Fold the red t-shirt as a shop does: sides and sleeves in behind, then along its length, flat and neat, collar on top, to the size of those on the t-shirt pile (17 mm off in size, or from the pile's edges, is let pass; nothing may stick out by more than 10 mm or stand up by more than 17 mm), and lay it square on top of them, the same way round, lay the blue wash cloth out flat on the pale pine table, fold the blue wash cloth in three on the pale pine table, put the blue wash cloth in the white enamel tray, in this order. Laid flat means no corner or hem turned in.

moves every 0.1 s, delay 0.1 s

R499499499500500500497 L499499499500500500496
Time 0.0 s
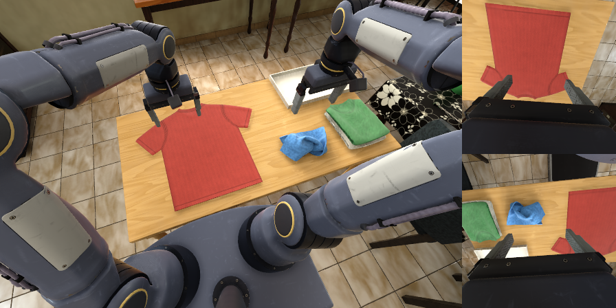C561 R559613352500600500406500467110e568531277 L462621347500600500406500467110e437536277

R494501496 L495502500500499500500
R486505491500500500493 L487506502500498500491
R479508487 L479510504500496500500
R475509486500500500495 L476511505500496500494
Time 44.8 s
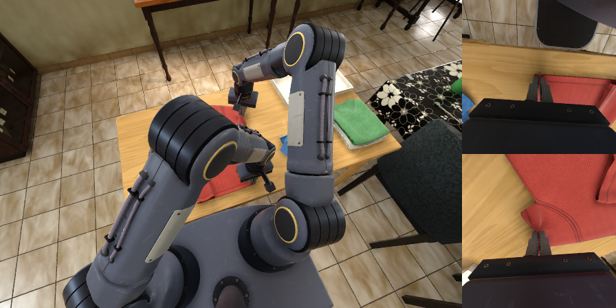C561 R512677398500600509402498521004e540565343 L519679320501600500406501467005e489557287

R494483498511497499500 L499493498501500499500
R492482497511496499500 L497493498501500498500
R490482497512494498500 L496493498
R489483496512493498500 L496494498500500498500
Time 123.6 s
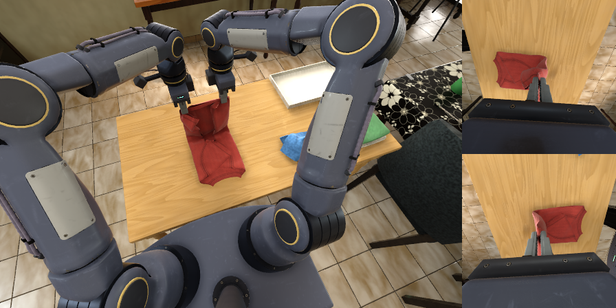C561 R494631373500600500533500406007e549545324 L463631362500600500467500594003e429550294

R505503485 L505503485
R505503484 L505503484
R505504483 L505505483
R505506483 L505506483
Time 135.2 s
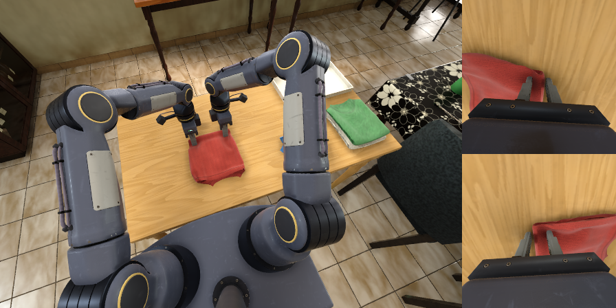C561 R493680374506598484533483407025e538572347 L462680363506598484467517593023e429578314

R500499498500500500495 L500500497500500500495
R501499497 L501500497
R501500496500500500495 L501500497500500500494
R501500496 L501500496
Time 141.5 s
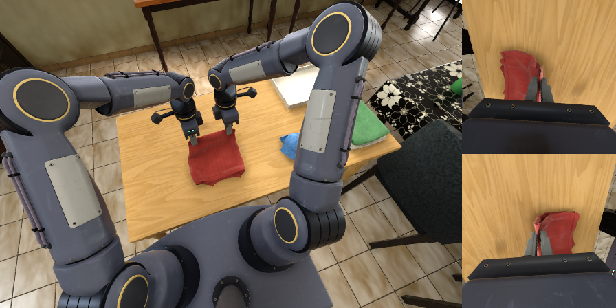C561 R498657360505599487533486407007e547553333 L467657348504599487467514593007e427558302

R504476488502500501500 L504476488502500501500
R504475488503500501500 L504476488503500501500
R503475488504500501500 L504475488504500501500
R503474488504500501500 L503474488504500501500
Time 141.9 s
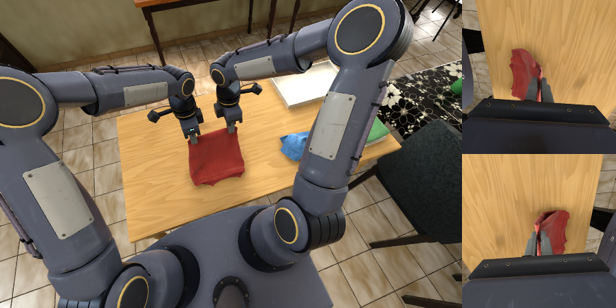C561 R500647355504599491533490406007e551546324 L469648344504599490467510594007e427551295

R503473488503500501500 L503473488504500502500
R504474490503500501500 L503474490503500502500
R503475491504500501500 L503474492503500501500
R502476493504500501500 L502476493503500501500
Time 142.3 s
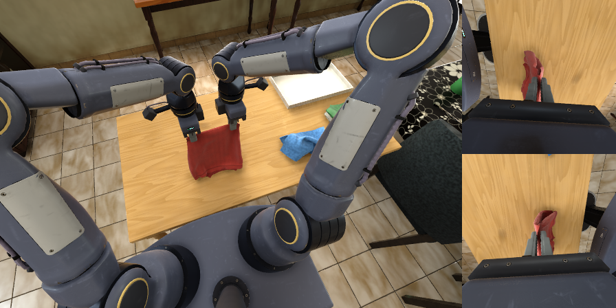C561 R501637351502600496533496406007e555540315 L470637340501600496466504594007e427544287

R501476496503500501500 L501477495504500501500
R500477498503500502500 L500478498504500501500
R499479500504500502500 L499479500503500501500
R499480500504500501500 L499480500503500502500
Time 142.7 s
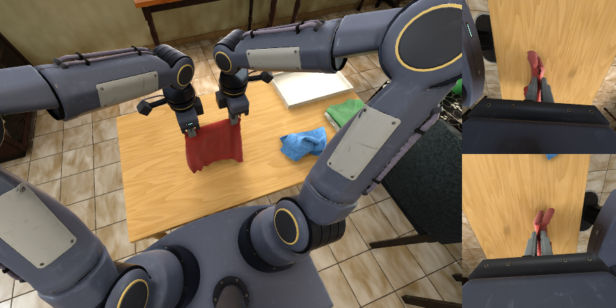C561 R502627350499600501533501406007e559536307 L471627339500600501467499594007e427540280

R500481500503500501500 L499481500504500502500
R500482500503500501500 L499482501504500501500
R500483501503500501500 L499483501503500501500
R499485502504500501500 L499485501503500501500
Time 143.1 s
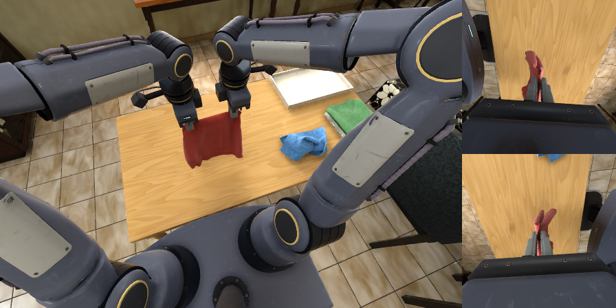C561 R502620350498600506533506406007e560534302 L471620339498600506467494594007e427538276

R499486502503500501500 L499486502503500501500
R498486502503500501500 L499486502503500501500
R498487503503500501500 L499487503503500501500
R499488503503500501500 L498488503503500501500
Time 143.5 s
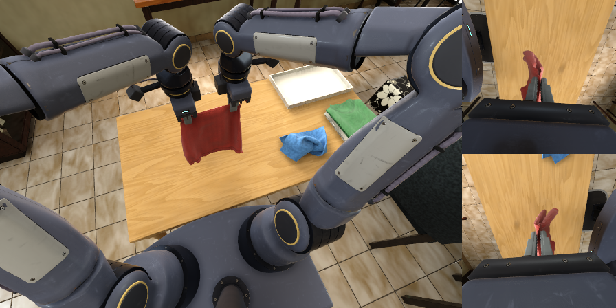C561 R501613352496599511533511406007e562534298 L470614341496599511467489594007e427536273

R499490503 L498490503502500501500
R498492502502500500500 L499492502502500501500
R499495501 L499495501
hold
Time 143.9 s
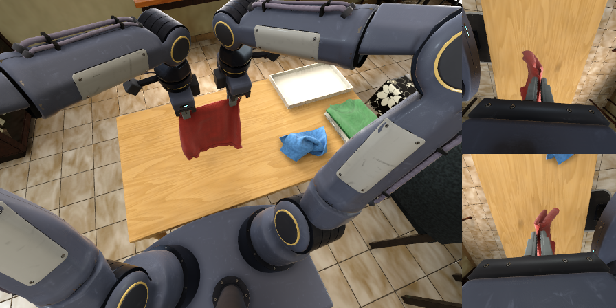C561 R500610353496599513533514407007e562533297 L470611342495599513467486593007e427536272

R500499499
L500499499
hold
hold
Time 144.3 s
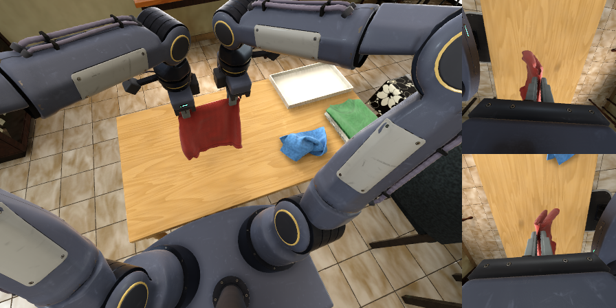C561 R501610353496599513533514407007e562533297 L470610342495599513467486593007e427536272

R500499498
hold
hold
hold
hold
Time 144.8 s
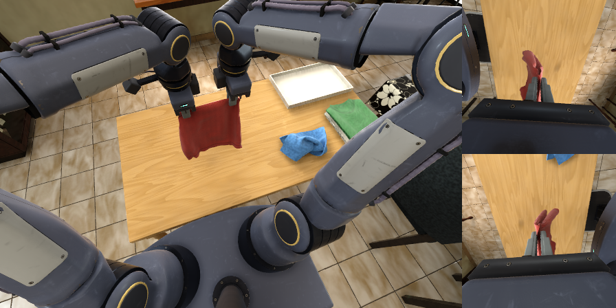C561 R501610353496599513533514407007e562533297 L470610342495599513467486593007e427536272

B500498500
B499492500
B499483500
B498473500
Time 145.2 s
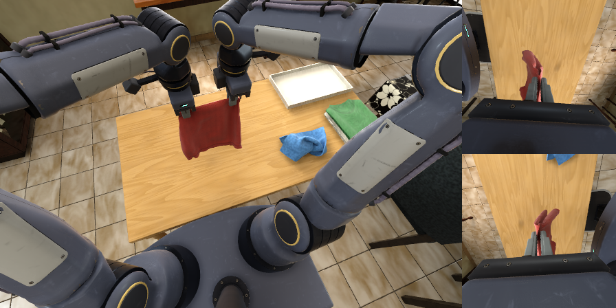C561 R501610353496599513533514407007e563533297 L470610342496599513467486593007e428536272

B497465499
B496457499
B496451499
B496443500
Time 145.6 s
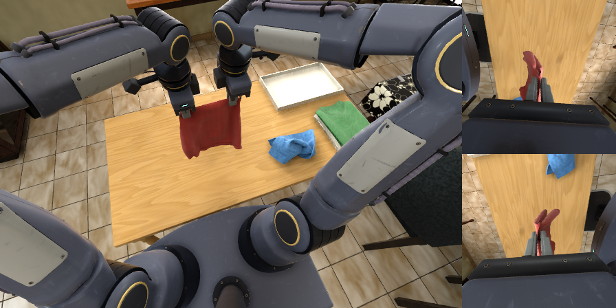C561 R501610353496599513533514407007e562533297 L470610342495599513467486593007e428536272

B495438500
B495435499
B494429499
B494427499
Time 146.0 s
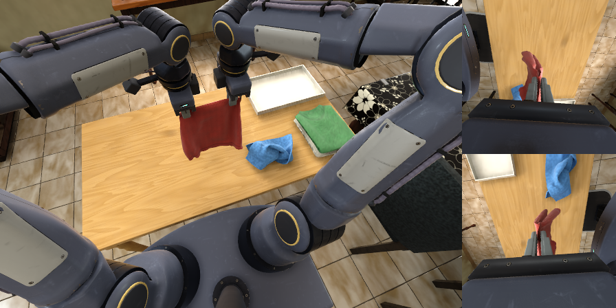C561 R501610353496599513533514407007e562533297 L470610342495599513467486593007e428536272

B494427499
B494427499
B494427499
B495430499
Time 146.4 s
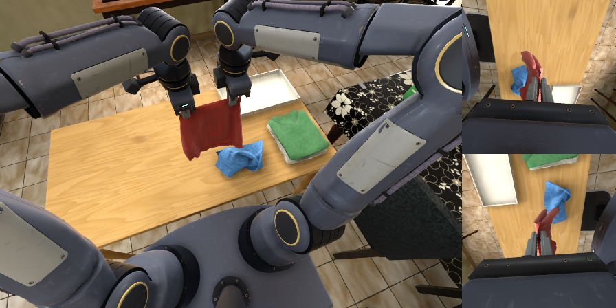C561 R501610353496599513533514407007e562533297 L470610342495599513467486593007e428536272

B495431499
B495435500
B495441500
B495448499
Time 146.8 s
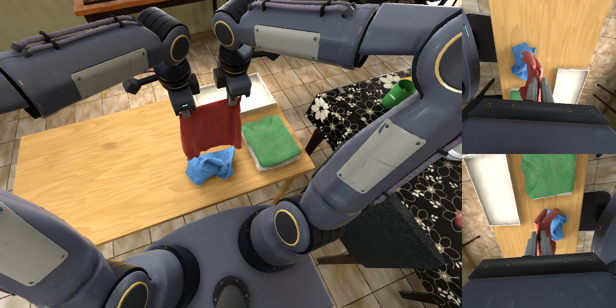C561 R500610353496599513533514407007e561533297 L470610342495599513467486593007e427536272

B496455499
B497462500
B498470500
B498478500
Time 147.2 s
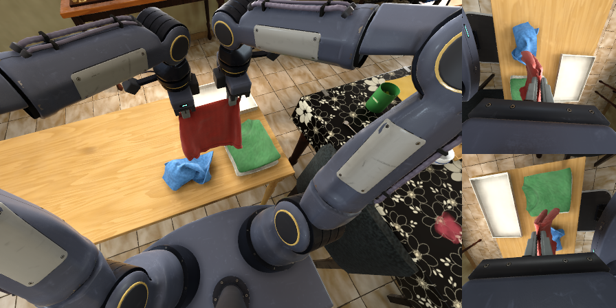C561 R500610353496599513533514407007e561533297 L469610342495599513467486593007e427536272

B499488500
hold
hold
hold
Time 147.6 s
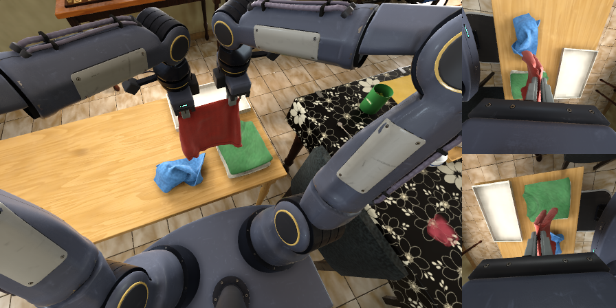C561 R500610353496599513533514407007e561533297 L469610342495599513467486593007e427536272

hold
hold
hold
R499499499
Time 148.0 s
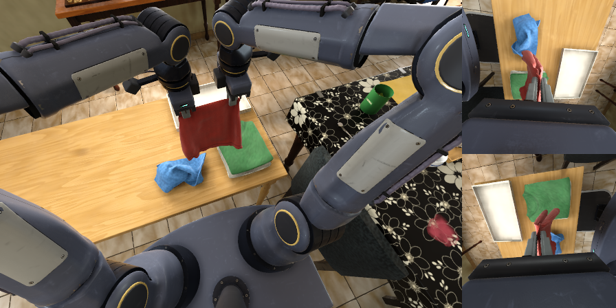C561 R501610353496599513533514407007e562533297 L470610342495599513467486593007e427536272

hold
hold
hold
hold
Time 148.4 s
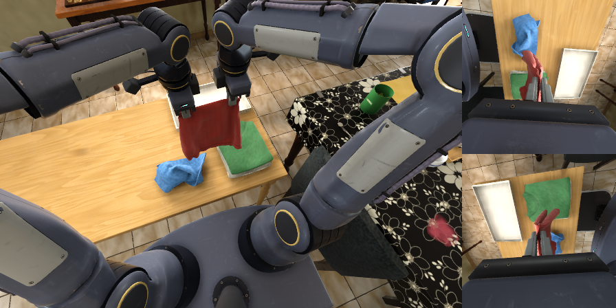C561 R500610353496599513533514407007e562533297 L470610342495599513467486593007e427536272

hold
hold
hold
R502500503502500501500 L501500503502500501500
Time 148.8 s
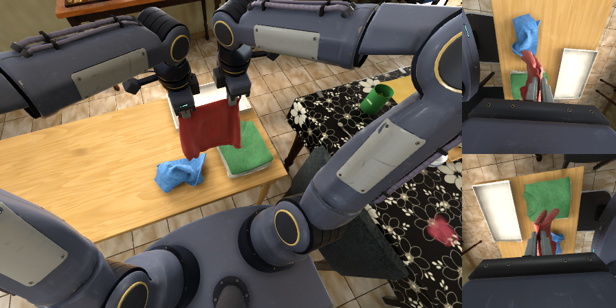C561 R500610353496599513533514407007e562533297 L470610342495599513467486593007e427536272

R503501508504500501500 L503501508504500501500
R505501512505500502500 L505501512505500502500
R505501513505500502500 L505501513505500502500
R506501515506500502500 L505502515506500502500
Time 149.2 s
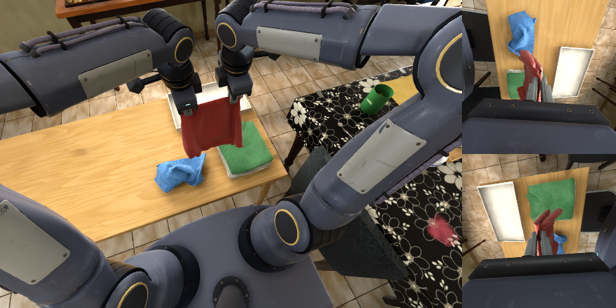C561 R501611356494598517533518407007e562533297 L471611345494598517467482593007e429536274

R506502517507500502500 L506502516507500502500
R507502518508500503500 L507502518508500502500
R507501519508500503500 L507502518508499503500
R507501519508500503500 L507502519508500503500
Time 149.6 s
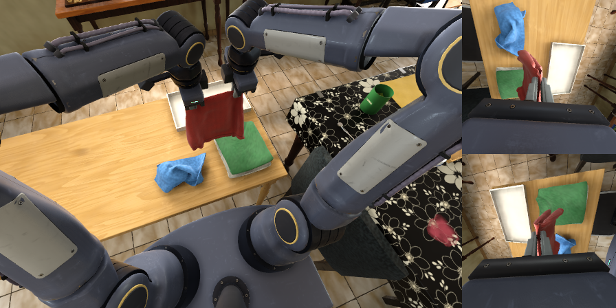C561 R504612364491596526532528409007e563533296 L473612352491596526468473591007e432537277

R507502520509499503500 L507502520508500503500
R508502520509499503500 L507501520509500503500
R508501520509500503500 L508501520509500503500
R508501520509500503500 L508502520509500503500
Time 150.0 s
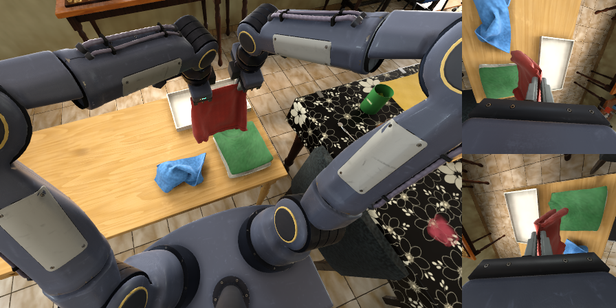C561 R507613372486592537531539414007e564533295 L476613361486592536469461587007e437538280

R507502520508500503500 L507502520509500503500
R507502520508500503500 L507501519508500503500
R507501519508500503500 L507501518508499502500
R506501518508500503500 L507501518508499502500
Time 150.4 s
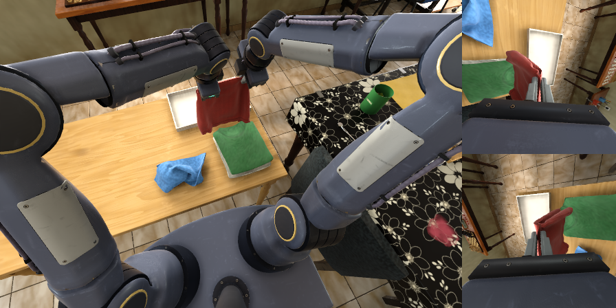C561 R510614381483587547529550419007e565534296 L479614370482587547471450582007e442540284

R506501516507500502500 L506501516507500502500
R506501515507500502500 L505501515507500503500
R505500513506500502500 L505500513507500502500
R504499511506500502500 L504500511506500502500
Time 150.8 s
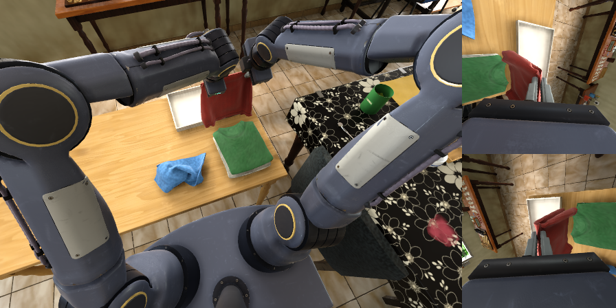C561 R513615389480581555528559424007e565534297 L482615377479581555472441576006e447542287

R503499509505500501500 L503500509504500501500
R502500505503500501500 L502500505503500501500
hold
L499499499
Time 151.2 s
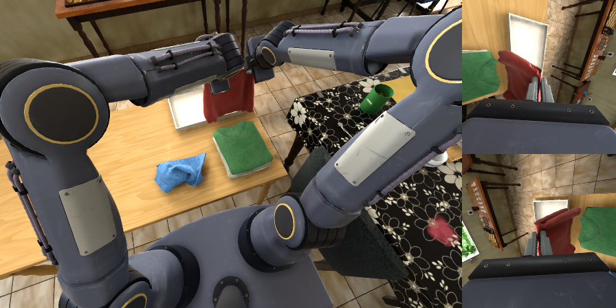C561 R514615393478577560526564428007e565535298 L484615382478577560473436572006e451543289

hold
hold
hold
hold
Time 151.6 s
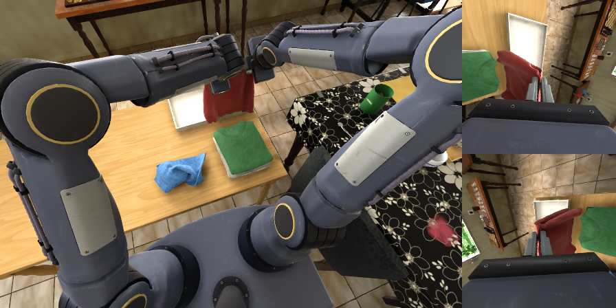C561 R515615393478577560526564428007e565535298 L484615382478577560473436572006e451543289

L498498498
hold
hold
hold
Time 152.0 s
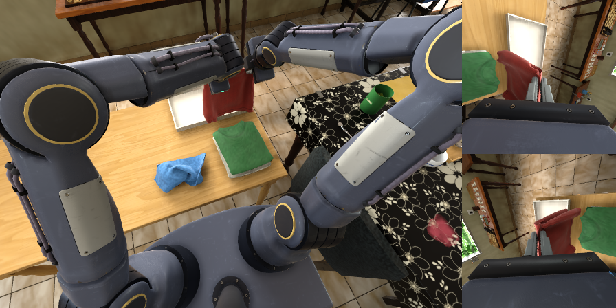C561 R515615393478577560526564428007e565535298 L484615382478577560473436572006e451543288

hold
R500502499 L500502499
R500505500 L500505499
R500507500501500500500 L500508499501500500500
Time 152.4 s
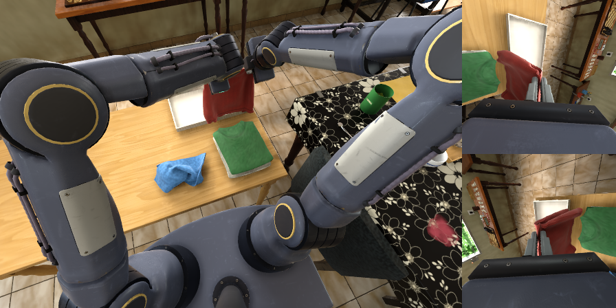C561 R515616393478577560526564428007e565535298 L484615382478577560473436572006e451543289

R500507499 L500508500
R500509499502500501500 L500509499501500500500
R501510500 L500510499501500501500
R500511499 L500511499502500501500
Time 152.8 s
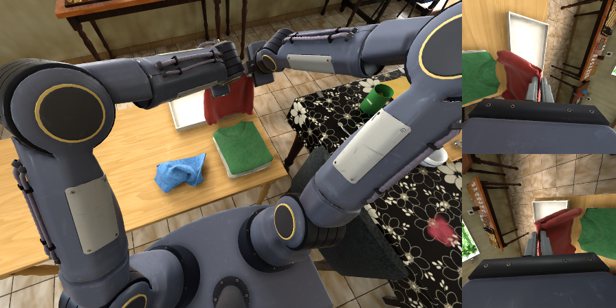C561 R515619393477576561526565429007e564535300 L484619382478576561473435571006e452544290

R500511499501500500500 L500511499
R500511499502500500500 L500511498502500500500
R500512498502500500500 L500512498
R500512497503500501500 L501512497502500501500
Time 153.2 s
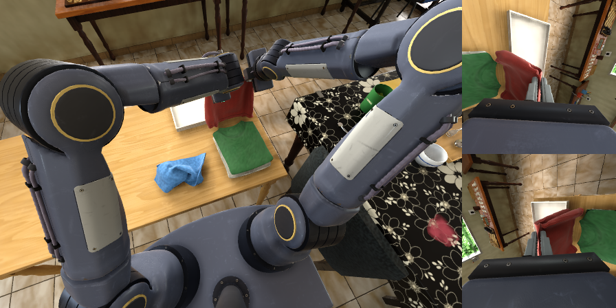C561 R515625394477575562526567430007e563535302 L484624382477575563474433570006e454545290

R501512495 L501513495503500501500
R502511493502500501500e491498501 L502512492
R503509491 L502509491502500501500
R503507488 L503507489
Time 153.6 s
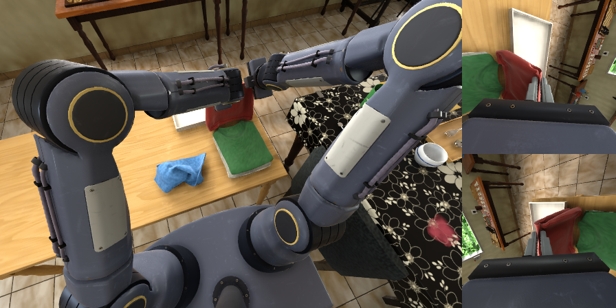C561 R516630392476572565525569432007e559535303 L485630381476573565475431568006e457546291

R504505486501500500500 L503506487
R505504485502500500500 L504504485501500500500
R505505485 L504504484
R505504485 L505504484501500500500
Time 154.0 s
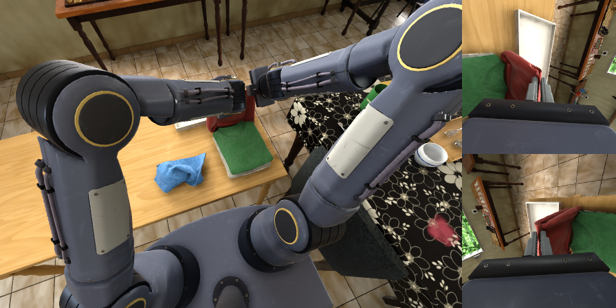C561 R517633387476572565525570433007e561535302 L486633376476571566476430567006e459545289

R504504485 L504504485
R504504486 L504505486
R503504487 L504505486
R503504487 L504505487
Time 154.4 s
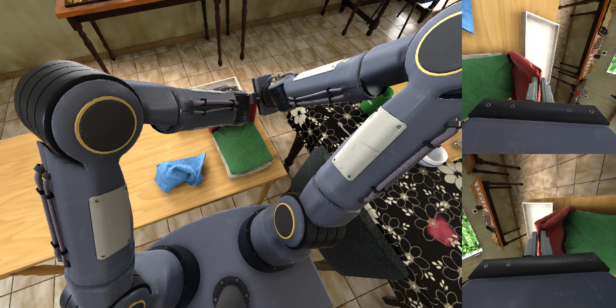C561 R520635382476571566525570433007e565535300 L488635370476571566476430567006e461544287

R504504487 L503504488
R504504488 L503503488499500500500
R503504489499500500500 L503503489
R503503490 L503503489
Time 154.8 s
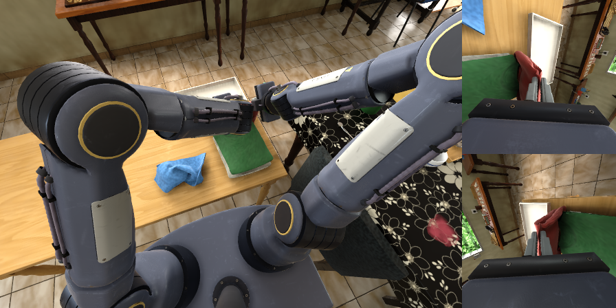C561 R521637377476571566525570433007e567535298 L490637366476571566476430567006e463543285

R502502490 L503503490
R502502491 L502502491
R502502493 L502502492
R501501495
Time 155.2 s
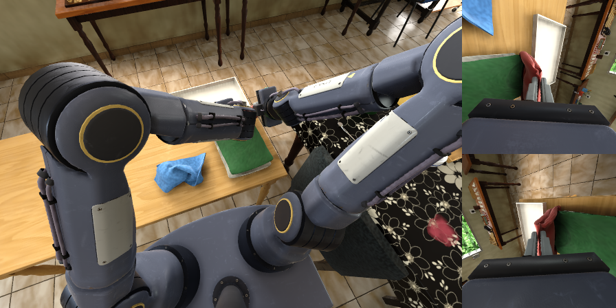C561 R522639373476572565525570433007e568535297 L492638362476572565475430567006e464543284

hold
hold
hold
hold
R500501497 L500501496499500499500
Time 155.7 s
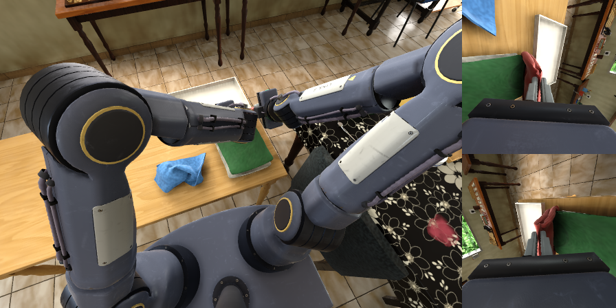C561 R523639372476572565525570433007e568535297 L492639361476572565476430567006e464543284

R501503495499500499500 L501503494
R502504493498500499500 L501505493499500499500
R502505492 L502505493499500500500
R502506491498500500500 L502506492498500500500
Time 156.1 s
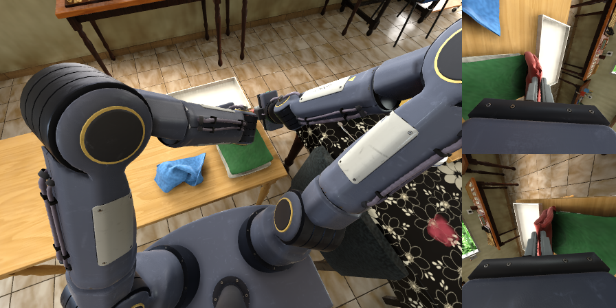C561 R524641371476573564526568431007e568535297 L493640359477573564475432568006e464543284

R502507491498500499500 L502507491498500499500
R502507491498500499500 L501508490498500499500
R502507490498500499500 L502508490498500499500
R503508490498500499500 L503508490498500499500
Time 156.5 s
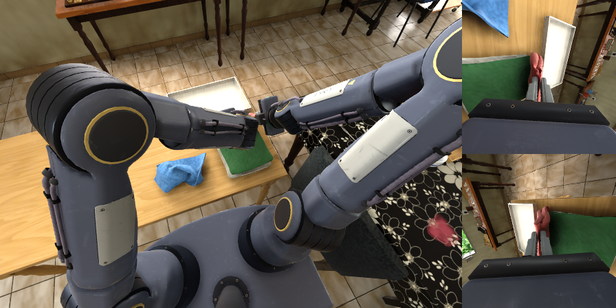C561 R525644367477575562526566430007e569536298 L494644356477575562474434571006e465543284

R503509489498500499500 L503508489497500499500
R503509489497500499500 L503509489497500499500
R503509489497500499500 L503509489497500499500
R503510489497500499500 L503510488497500499500
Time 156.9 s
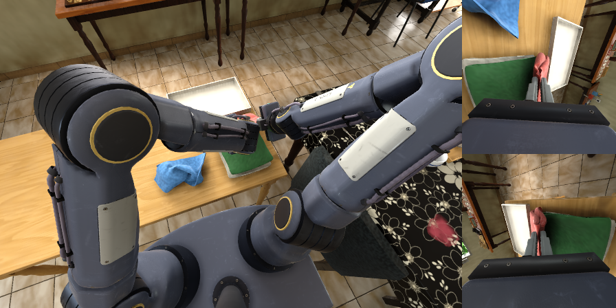C561 R526648363478578559527563427007e569536299 L495648352478578559473437573006e466544285

R503510489497501499500 L503510488497500499500
R503510489497500498500 L503510489497500499500
R503510488497500498500 L503510489497500499500e500504505
R503511488497500499500 L503511488497500498500
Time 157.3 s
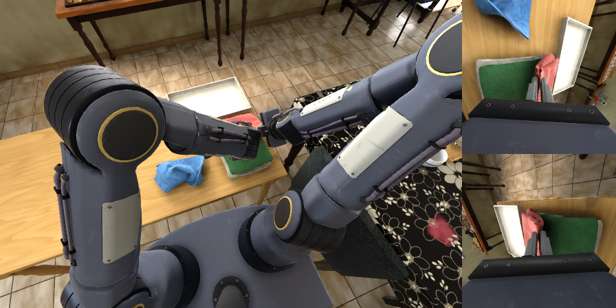C561 R528653359480581555528559424007e570537301 L497652347479581555472441576006e467545286

R503511488496500499500 L503511488497500498500
R503510489497500499500 L503510489497500499500
R503510489497500498500 L503511489496500499500
R504511489497500498500 L503511489496500499500
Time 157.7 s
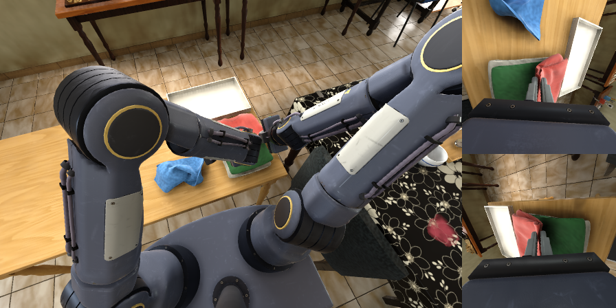C561 R529657355481583552529555422007e570538303 L498657344481583552471445578006e468546287

R503510489496500499500 L503510489497500498500
R504510489496500499500 L503509489497500498500
R503509490497500498500 L503509490497500499500
R503509490497500498500 L502509490496500499500
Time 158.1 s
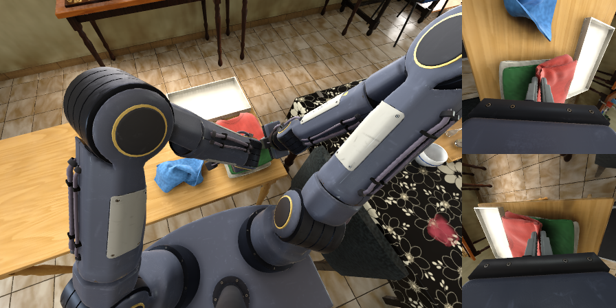C561 R531661351482586547530550419007e571540306 L499661340483586548470449581006e469547289

R502508491496500499500 L503508490496500499500
R502507491496500499500 L502507491496500498500
R502506491496500498500 L502507492496500498500
R502506492497500498500 L502506492497500499500
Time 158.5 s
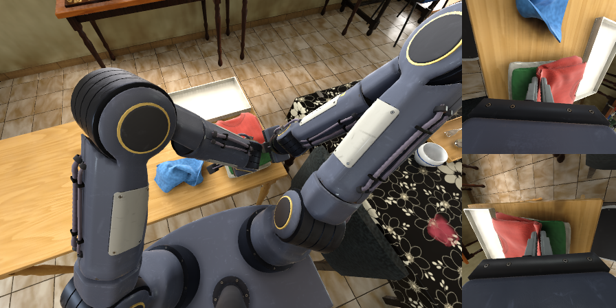C561 R532665348484589543531546417007e570541309 L501665336484589543469455584006e469549290

R502506493497500499500 L502505493497500499500
R502505493497500499500 L502505493497500499500
R502504494 L501504495
R501503495498500499500 L500503496499500499500
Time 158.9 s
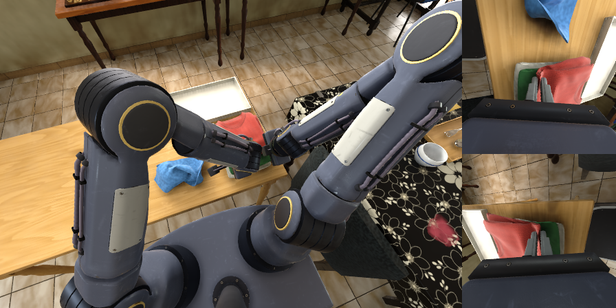C561 R532667345485591539532542415007e570542310 L502667334485591539469458585006e469550292

R500501497
hold
hold
R501501497 L500500497
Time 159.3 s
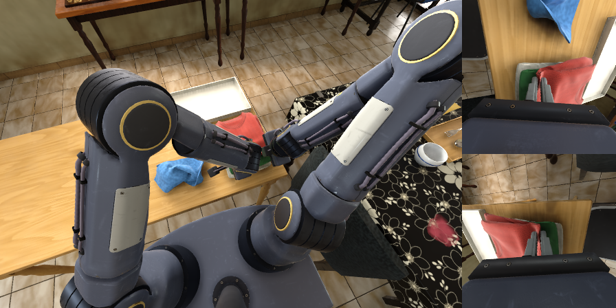C561 R533668345486591538532541414007e569542311 L502668333486591539468459586006e469550292

R501501496 L500500496
R501501495 L501501495
R501501495 L501501495
R501502494 L501501495
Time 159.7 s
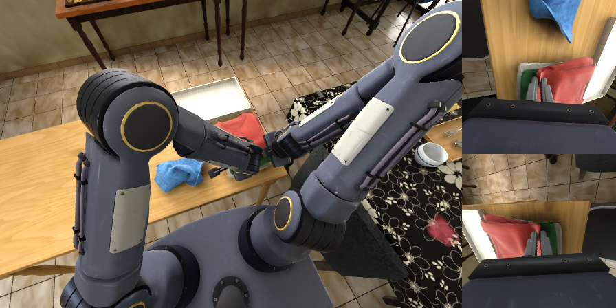C561 R533668344486591538532541414007e570542311 L502668332486591539468459585007e469550292

R501502494 L501501495
R501502494 L501502494499500500500
R502501493 L501502493
R502502493 L501502493
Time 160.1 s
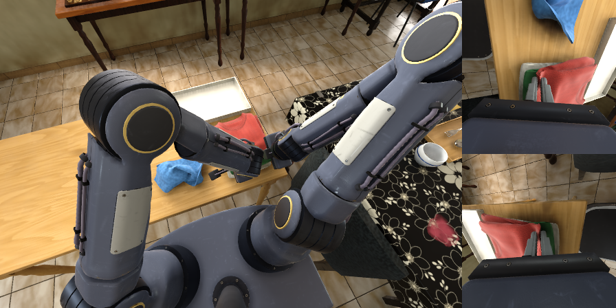C561 R534668343486591538532541415008e571542311 L503668331486591539468459585007e470550291

R502502493 L501502493
R501502494 L501502494
R501502494 L501502494
R501502495 L501502494
